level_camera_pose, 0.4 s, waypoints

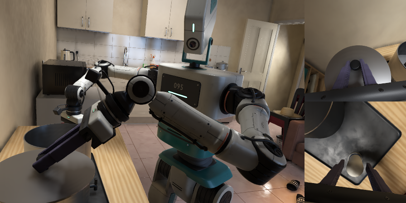R -310 497 950, 0 100 0, -79 0 62, 70. L -207 267 443, -75 64 -15, -20 0 98, 31. Base. Camera 585, 3 25 97, 99 -10 0
R422624488500600500421500562070 L448567361425564485480500598031 B500500500

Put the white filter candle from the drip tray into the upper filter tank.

R423624488500600500422500562039 L448567361425564485480500598000
